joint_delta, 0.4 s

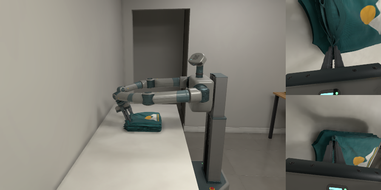R joints 87 11 -93 51 -75 101 -49, 685 -95 91, -37 2 -93, -93 -1 37, 6. L joints 88 12 -94 52 106 -101 -50, 685 107 93, -37 -1 -93, -93 0 37, 7. Torso joints 667. Base. Camera 448 1839 819, 6 -96 -27, -100 -6 -1

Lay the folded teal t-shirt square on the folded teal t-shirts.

R498491499476496499485499 L498491499478495500486499 B500500500
